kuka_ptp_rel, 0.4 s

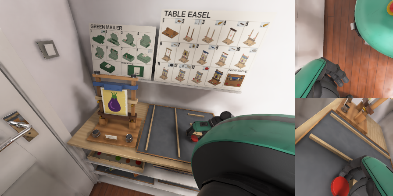R joints -38 31 54 101 85 -81 -74, 214 -528 817, -1 -1 -100, 80 60 -1, 37, tips 15 21 124, 24 73 125, 7 73 125, -10 41 57, -21 41 52. L joints -13 11 2 37 0 -26 -1, 4 360 399, -68 16 -72, -73 -9 67, 25, tips 15 -27 124, 21 -67 126, 4 -66 125, -12 -68 122, -27 -70 109. Torso joints 287. Base. Head -36 31. Camera 109 -53 1359, 65 -50 -57, -58 -81 5

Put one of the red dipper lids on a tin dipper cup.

R: PTP_REL {A1 0.52, A2 2.06, A3 -2.54, A4 12.72, A5 -3.26, A6 -0.49, A7 16.33}
R: GRIP(21.6)
R: SET_ring({ring_x -0.8, ring_y 2.6, ring_z -2.3})
R: SET_little({little_x -0.3, little_y 0.9, little_z -0.1})
L: GRIP(25.2)
